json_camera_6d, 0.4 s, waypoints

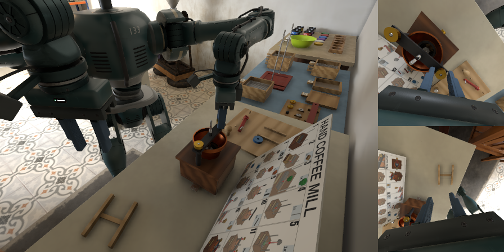R -177 33 351, 1 79 62, -100 -5 8, 40. L 95 -17 565, 1 78 63, 10 -62 78, 32. Base. Camera 512, -2 -79 -62
{"right": {"position": [-0.177, 0.033, 0.351], "rotation": [-0.092, 0.615, -0.783, -0.996, -0.050, 0.077], "gripper": 0.040}, "left": {"position": [0.095, -0.017, 0.565], "rotation": [-0.995, -0.054, 0.085, 0.100, -0.624, 0.775], "gripper": 0.032}, "base": [0.000, 0.000, 0.000]}

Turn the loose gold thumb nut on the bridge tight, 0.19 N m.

{"right": {"position": [-0.177, 0.033, 0.350], "rotation": [-0.092, 0.615, -0.783, -0.996, -0.050, 0.077], "gripper": 0.040}, "left": {"position": [0.095, -0.017, 0.564], "rotation": [-0.892, 0.290, -0.345, -0.451, -0.557, 0.697], "gripper": 0.000}, "base": [0.000, 0.000, 0.000]}
